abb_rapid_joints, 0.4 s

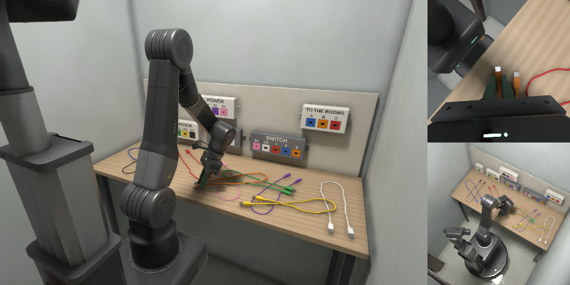R joints 1 28 108 20 65 -147, 351 2 27, -30 31 -90, 72 70 1, 13. Torso joints 371. Base. Camera -345 -433 555, 81 43 -39, 46 -89 -2
MoveAbsJ [0.9,27.5,107.6,19.8,64.6,-147.1], vmax, fine, tool0;
g_MoveTo 13.3;
Set_torso [370.9];
Set_base [0.0,0.0,0.0];

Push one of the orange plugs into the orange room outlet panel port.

MoveAbsJ [5.7,19.1,101.0,19.7,77.7,-137.8], vmax, fine, tool0;
g_MoveTo 0.0;
Set_base [-0.1,-0.1,0.0];
